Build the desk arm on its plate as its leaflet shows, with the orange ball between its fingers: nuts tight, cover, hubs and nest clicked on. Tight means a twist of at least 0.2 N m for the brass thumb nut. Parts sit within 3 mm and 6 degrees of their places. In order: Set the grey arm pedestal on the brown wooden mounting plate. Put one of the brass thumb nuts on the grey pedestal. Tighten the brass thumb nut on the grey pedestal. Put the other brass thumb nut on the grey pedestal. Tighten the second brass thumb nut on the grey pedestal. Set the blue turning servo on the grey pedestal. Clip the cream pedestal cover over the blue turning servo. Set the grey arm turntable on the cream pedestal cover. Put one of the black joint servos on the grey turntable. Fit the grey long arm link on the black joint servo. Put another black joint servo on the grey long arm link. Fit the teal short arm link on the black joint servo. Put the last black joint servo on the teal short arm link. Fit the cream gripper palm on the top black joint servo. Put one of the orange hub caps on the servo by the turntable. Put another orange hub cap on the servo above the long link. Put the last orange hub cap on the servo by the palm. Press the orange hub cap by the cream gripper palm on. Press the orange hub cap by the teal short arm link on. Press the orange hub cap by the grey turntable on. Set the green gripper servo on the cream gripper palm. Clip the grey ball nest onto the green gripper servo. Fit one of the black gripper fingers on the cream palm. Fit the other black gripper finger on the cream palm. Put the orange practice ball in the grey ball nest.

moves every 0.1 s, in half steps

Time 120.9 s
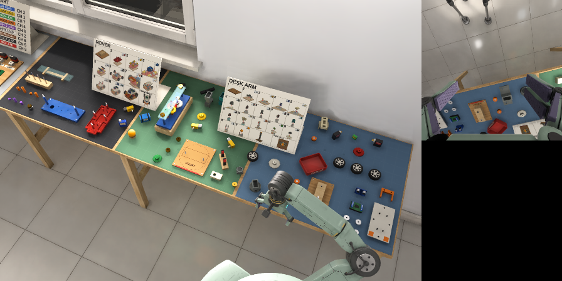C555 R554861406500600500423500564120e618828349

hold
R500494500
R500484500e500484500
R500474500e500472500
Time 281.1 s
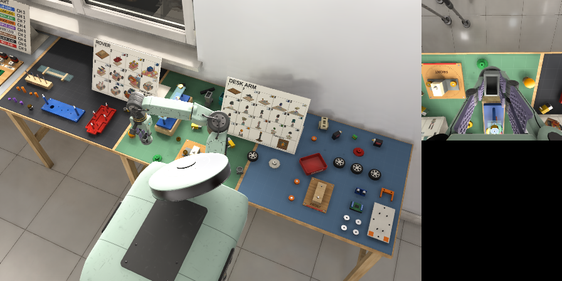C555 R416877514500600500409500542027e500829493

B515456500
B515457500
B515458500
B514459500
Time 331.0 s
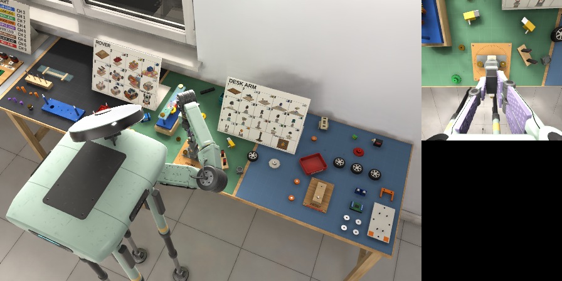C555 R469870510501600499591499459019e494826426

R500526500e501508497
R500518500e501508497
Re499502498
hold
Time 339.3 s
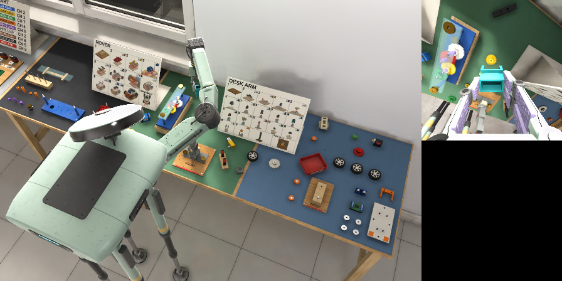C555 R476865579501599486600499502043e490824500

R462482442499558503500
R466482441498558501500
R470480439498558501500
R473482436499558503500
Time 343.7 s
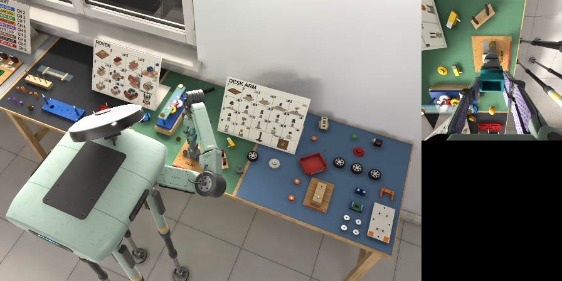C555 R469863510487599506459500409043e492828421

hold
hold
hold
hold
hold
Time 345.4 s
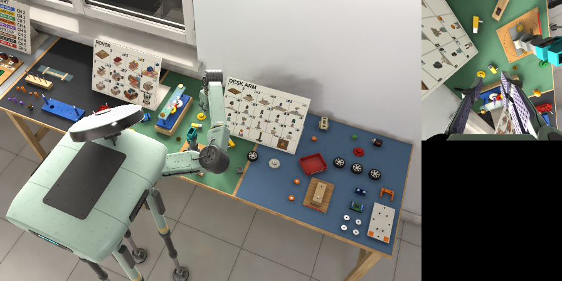C555 R488859543485597517420499440037e496818444

R531530567504528500500
R522522552504522500500
R512512528504512500500
R504504509
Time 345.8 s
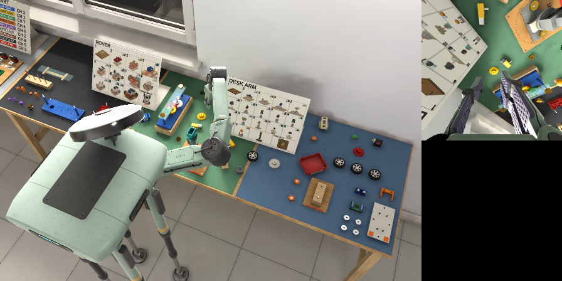C555 R493864555487597521412499453037e498819452

hold
hold
hold
B500499500
B500497500
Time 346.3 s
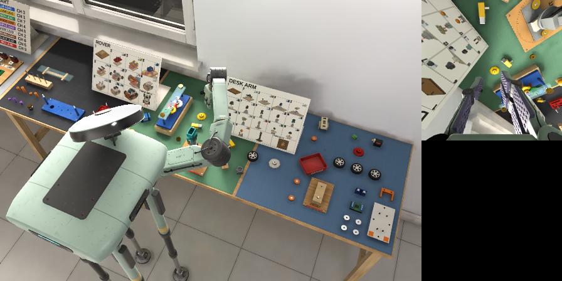C555 R493864555488597522412499453037e498819452

B500494500
B500492500
B501489500
B501487500
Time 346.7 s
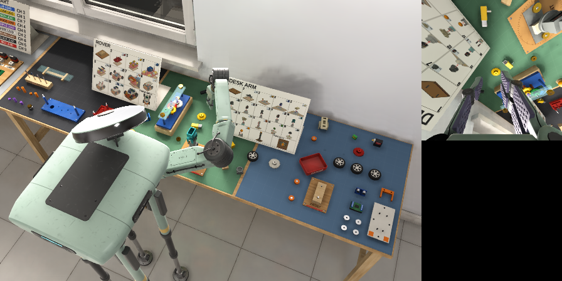C555 R496864553488597522412500453037e501819451

B501485500
B500483500
B500481500
B501479500
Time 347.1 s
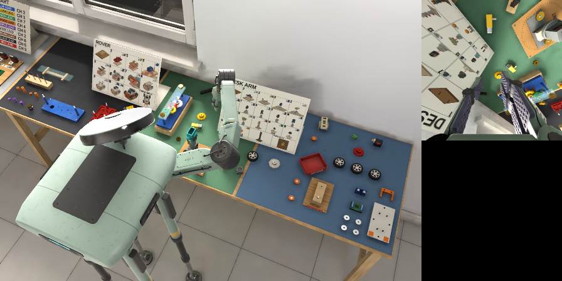C555 R503864551488597522412500453037e508819448

B501477500
B501475500
B501473500
B501471500
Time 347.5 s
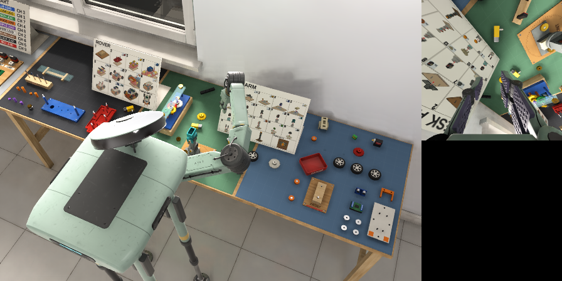C555 R513864547488597522412500453037e518819444

B501470500
B501468499
B501466499
B502464500
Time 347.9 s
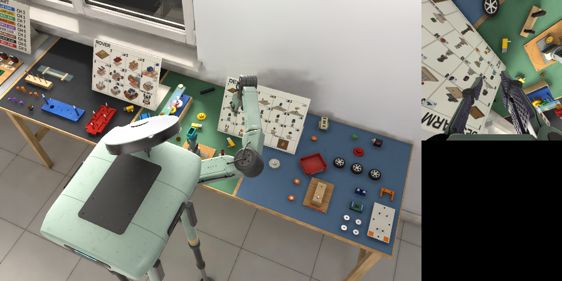C555 R527864541488597522412500453037e531819438

B502463500
B501462500
B501460500
B502459500
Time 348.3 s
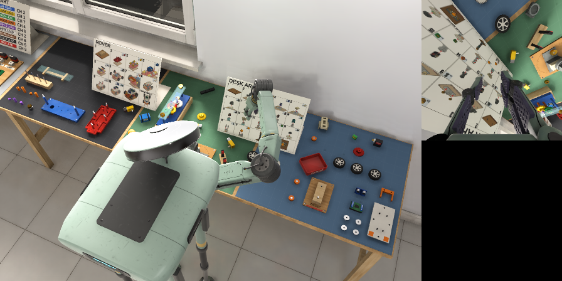C555 R542864535488597522412499453037e546819432

B502458500
B502457500
B501457500
B501456500
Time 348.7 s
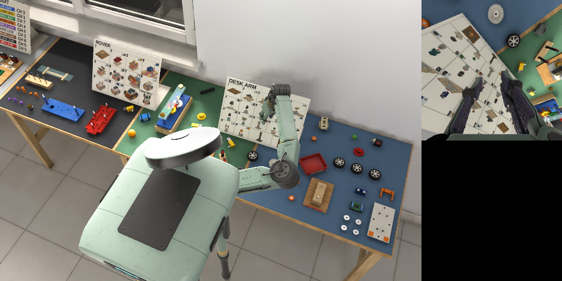C555 R559864528488597522412499453037e564819425

B502455500
B502454499
B502455499
B502454500
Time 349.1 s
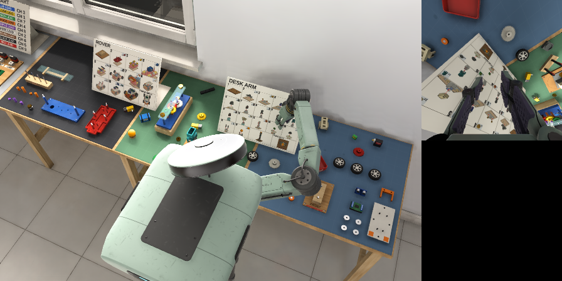C555 R578864521488597522412499453037e583819418

B502454500
B501453500
B501455500
B502455500
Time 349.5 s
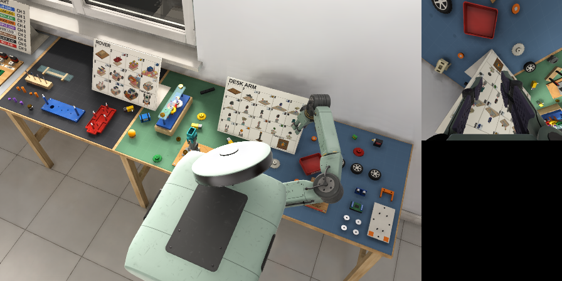C555 R597864513488597522412499453037e601819410

B502455500
B502455500
B502455500
B501457500
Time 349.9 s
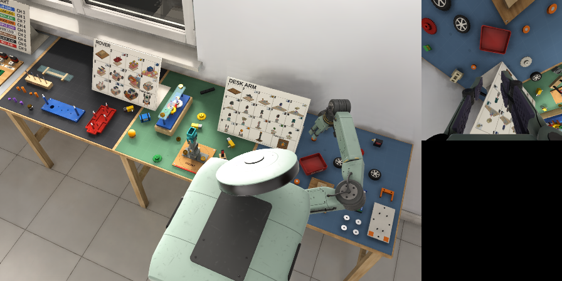C555 R615864506488597522412499453037e620819403

B501457500
B502458499
B502459499
B501461500
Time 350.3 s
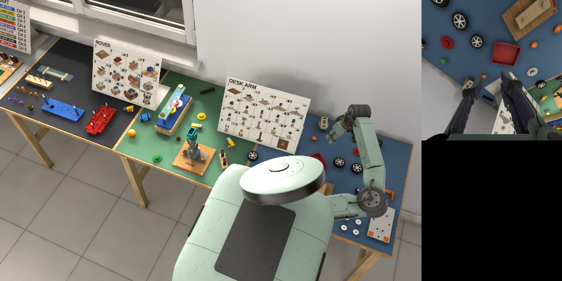C555 R633864498488597522411499454037e637819396

B501462500
B502462500
B502464500
B501466500
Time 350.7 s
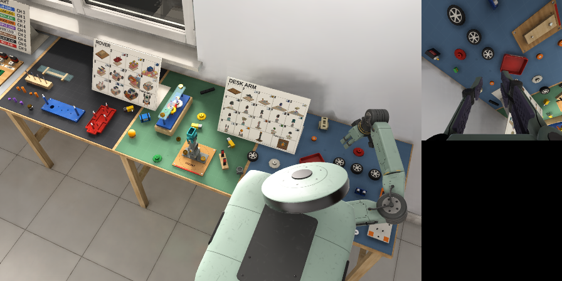C555 R648864492488597522411499454037e652819389

B501468500
B501469500
B501470500
B501472500
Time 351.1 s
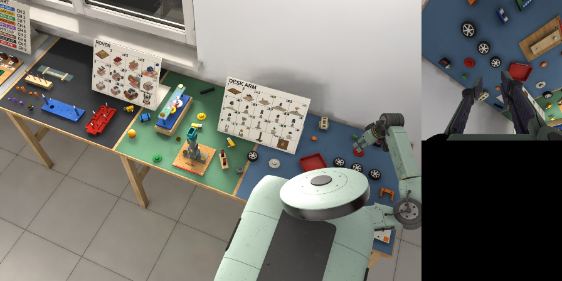C555 R661864487488597522411499454037e665819384

B501475500
B501477500
B501479500
B501481500
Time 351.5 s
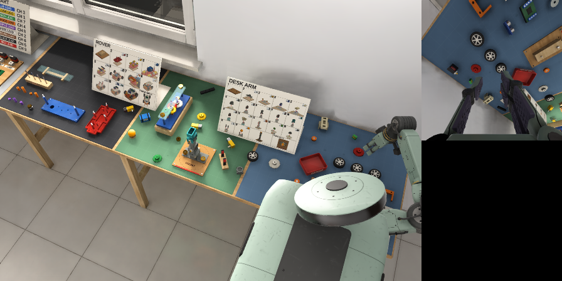C555 R671864483488597522411499453037e675819380

B500483500
B500485500
B501487500
B501490500
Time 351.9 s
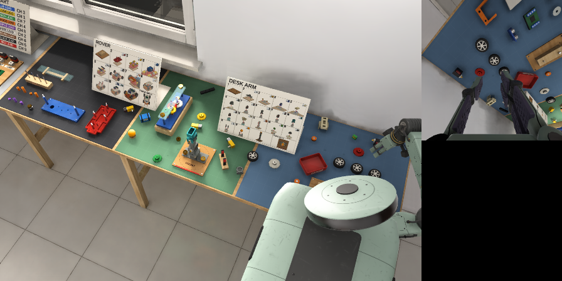C555 R677864480488597522411499454037e681819378

B500492500
B500494500
B500496500
hold
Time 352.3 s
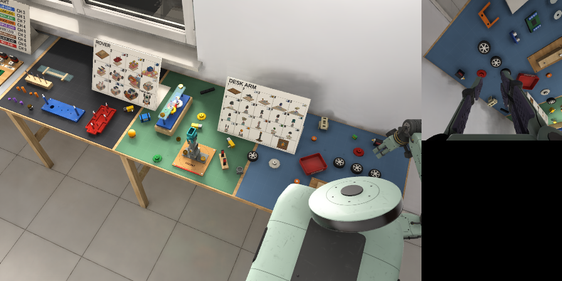C555 R679864479488597522411499454037e683819377

hold
hold
R510512524497490499500
R522526547497478497500
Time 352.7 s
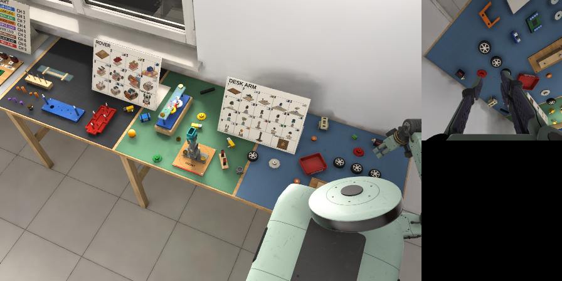C555 R680865481487597521413500451037e684820379

R530540565494470496500
R534546575493468494500
R534546575492466491500
R535546572490466487500
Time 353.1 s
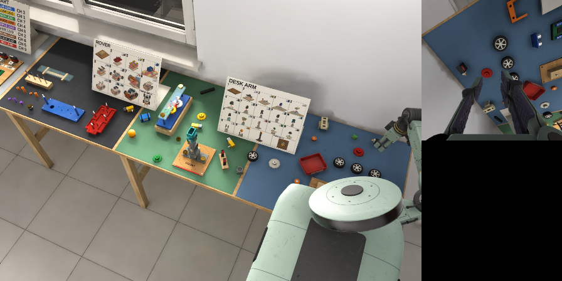C555 R687874496487598513427499432037e685826400

R535544572489466485500
R537542571491466484500
R540542579494466485500
R541542582495468487500
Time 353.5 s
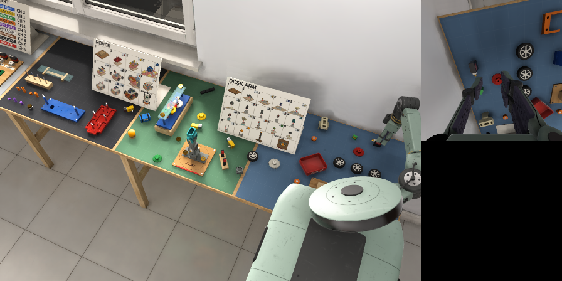C555 R696883513494600503447499415037e679832423

R534560570497474488500
R525576554498480490500
R517572530499488494500
R507560512
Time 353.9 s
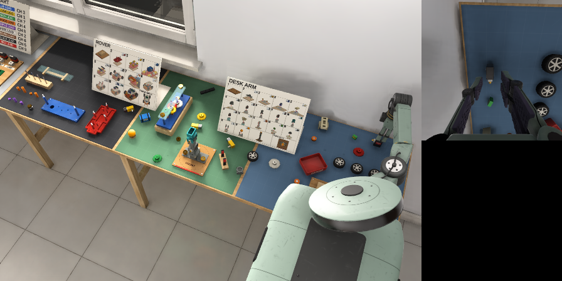C555 R701897524499600499461499408037e671841440

R503534503
hold
hold
hold
hold
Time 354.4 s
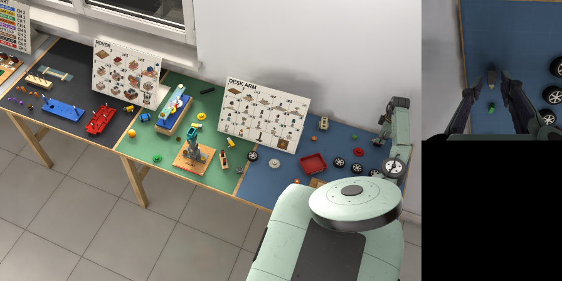C555 R702902525500600500461500408037e672843439

hold
hold
R500520500
R500538500500502500500
R500544500
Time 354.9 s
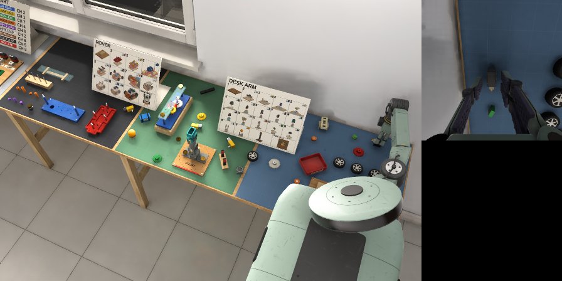C555 R701906525500600500461500408037e672845439

R500536500
R500520500
hold
hold
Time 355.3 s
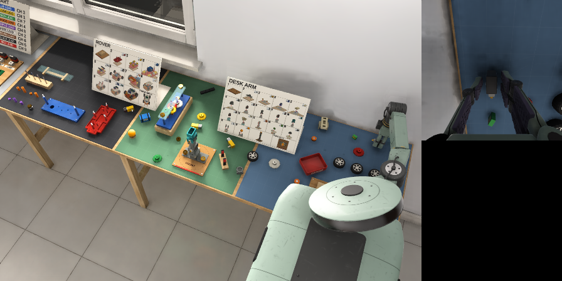C555 R702911525500600500460500408037e673847439

R500498500500500500463
hold
hold
hold
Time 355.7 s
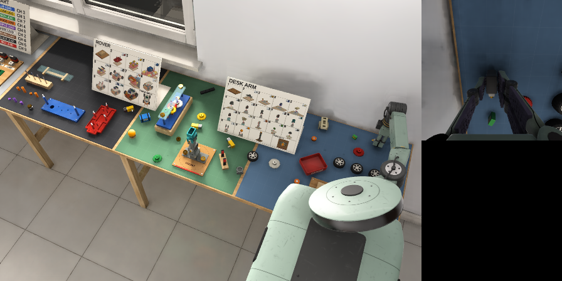C555 R702911525500600500460500408020e673847439

hold
hold
hold
hold
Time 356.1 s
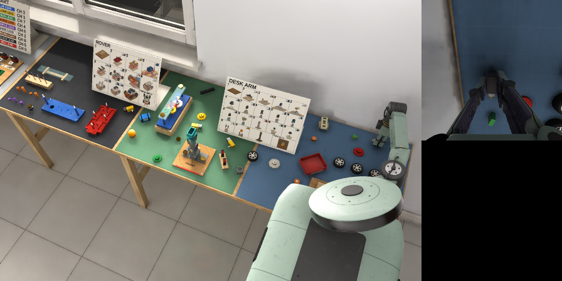C555 R702911525500600500460500408019e673847439

hold
hold
R500472500
R497442499
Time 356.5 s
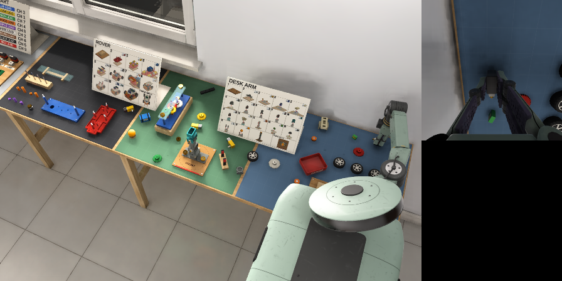C555 R702907525500600500460500408019e673846439

R492416491500496500500
R483404481501492502500
R472402470501488502500
R464408461501486502500
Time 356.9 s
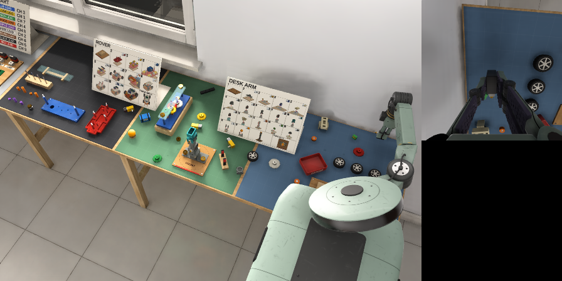C555 R697886520500600501467501406019e674835433

R453414457499484503500
R446420455499482503500
R432432462498480501500
R417444468498482501500
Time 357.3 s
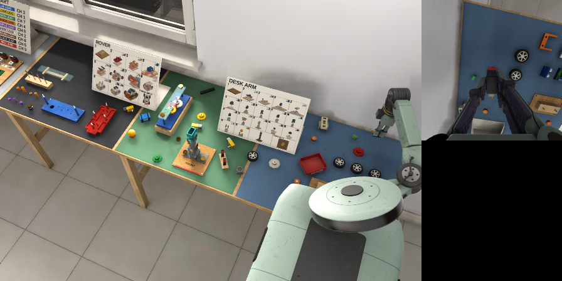C555 R684870511500600501480501402019e677824422

R405456475497482499500
R401468481497482499500
R396478490497484499500
R392484496499484498500e488486512
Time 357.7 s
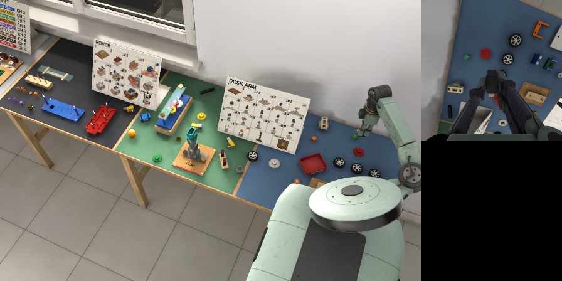C555 R662863508502600500492500400019e675817419

R390490497499484498500e492504521
R391494499499486498500e490514533
R393496500499486498500e483506538
R393494500498486496500
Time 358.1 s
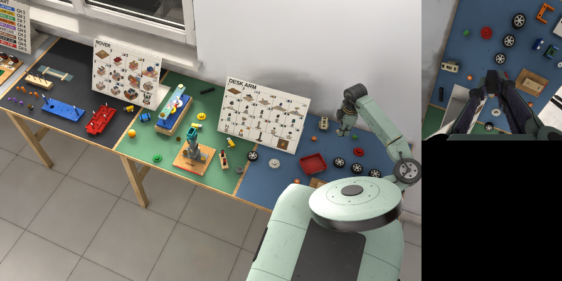C555 R638862507505600500503500400019e673818425

R391492499500486496500
R393494500501486497500
R393494500501486497500e463494546
R393492498499484498500e463514557
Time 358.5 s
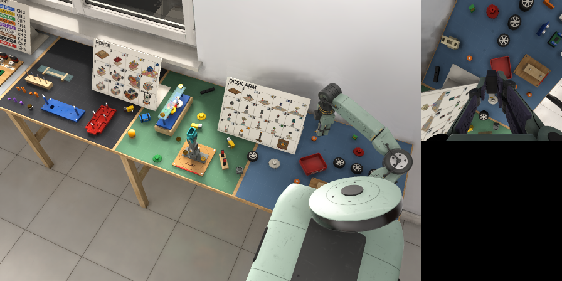C555 R614860507508600502514500401019e665815434

R392490496499484498500e459514557
R396490496500484500500
R394486495501482502500
R395484493499482503500
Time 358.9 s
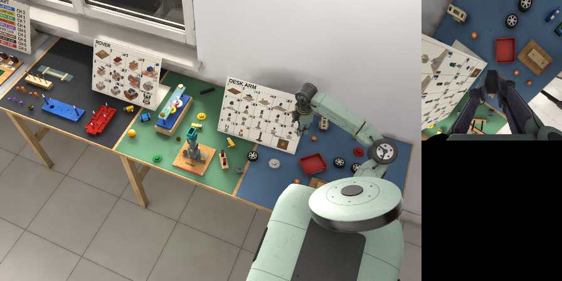C555 R591858506508600502527500404019e654815445

R397484492499482503500
R396480490500480504500
R395478488499478507500
R397476487497478508500
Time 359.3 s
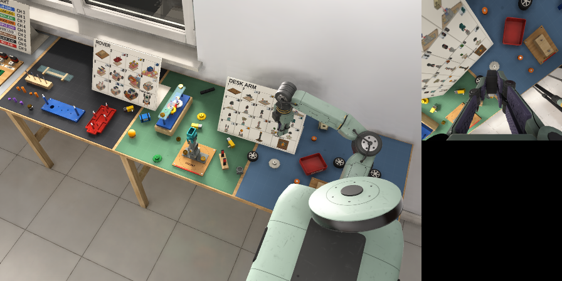C555 R568853504505600502542500409019e641812453

R396474485497476508500e434502534
R395472484495476509500
R397474483495476509500
R398474485495476509500
